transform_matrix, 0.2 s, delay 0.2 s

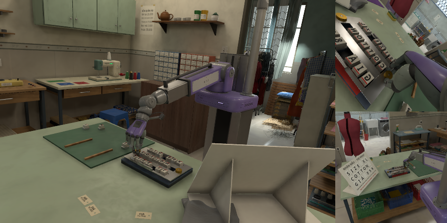R 744 78 47, 0 0 -100, 91 42 0, 20, tips 15 30 122, 24 66 123, 6 65 123, -9 31 78, -18 32 70. Base. Camera 1354 862 518, -68 -68 -27, -72 69 8
matrix: -0.424 0.906 -0.002 0.744 0.906 0.424 0.000 0.078 0.001 -0.002 -1.000 0.047; gripper: 0.020; thumb: 0.015 0.030 0.122; index: 0.024 0.066 0.123; middle: 0.006 0.065 0.123; ring: -0.009 0.031 0.078; little: -0.018 0.032 0.070
base: 0.000 0.000 0.000

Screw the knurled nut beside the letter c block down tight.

matrix: 0.216 0.976 -0.003 0.744 0.976 -0.216 0.001 0.079 0.000 -0.003 -1.000 0.047; gripper: 0.001; thumb: 0.019 0.058 0.109; index: 0.021 0.049 0.118; middle: 0.006 0.053 0.116; ring: -0.008 0.030 0.073; little: -0.016 0.031 0.065
